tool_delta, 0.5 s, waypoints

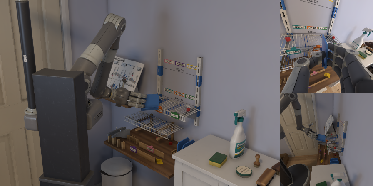R 10 745 1936, 91 32 27, 34 -16 -93, 0, tips 0 -13 176, 30 10 178, 0 10 178, -30 11 178. Base. Camera 1131, 0 34 94, 100 0 0

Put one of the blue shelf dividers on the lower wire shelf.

R546426562524516509500t500527486i500486494m500484492r500485494
